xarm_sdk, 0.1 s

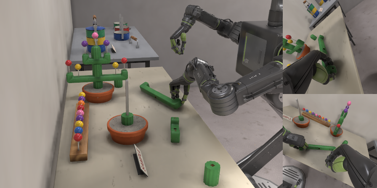R 302 -353 220, -12 31 -94, 99 0 -13, 0, tips 15 42 124, 23 50 125, 7 50 125, -10 41 61, -21 40 55. L 363 -143 45, 9 4 -100, -41 91 0, 27, tips 15 -24 124, 24 -66 126, 6 -67 125, -11 -43 56, -22 -42 51. Base. Camera 775 1114 640, -16 -90 -40, -98 18 0
right.set_servo_cartesian([301.7, -352.7, 220.2, -172.1, -18.1, 87.3])
right.set_gripper_position(0)
right.move_thumb(15.0, 41.6, 124.4)
right.move_index(23.4, 50.5, 125.1)
right.move_middle(6.6, 50.3, 125.1)
right.move_ring(-9.7, 41.2, 60.6)
right.move_little(-21.1, 40.2, 54.5)
left.set_servo_cartesian([363.0, -143.4, 44.8, 180.0, 5.6, -155.9])
left.set_gripper_position(239)
left.move_thumb(15.0, -24.4, 124.2)
left.move_index(23.9, -66.0, 125.7)
left.move_middle(6.2, -66.8, 125.2)
left.move_ring(-10.5, -43.3, 55.7)
left.move_little(-22.2, -42.2, 50.8)
base.move(0.0, 0.0, 0.0)

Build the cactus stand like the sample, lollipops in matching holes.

right.set_servo_cartesian([301.7, -352.9, 220.1, -172.2, -18.1, 87.3])
right.move_thumb(15.1, 45.6, 123.2)
right.move_index(22.7, 48.1, 124.1)
right.move_middle(6.3, 48.4, 124.1)
right.move_ring(-9.8, 41.5, 60.6)
right.move_little(-20.5, 40.1, 54.6)
left.set_servo_cartesian([366.3, -141.8, 47.8, 180.1, -4.0, -155.9])
left.set_gripper_position(106)
left.move_thumb(16.9, -41.2, 120.1)
left.move_index(22.7, -57.1, 123.4)
left.move_middle(5.8, -58.8, 122.1)
left.move_ring(-10.3, -42.7, 55.9)
left.move_little(-21.8, -42.2, 50.9)
base.move(0.1, 0.1, 0.0)
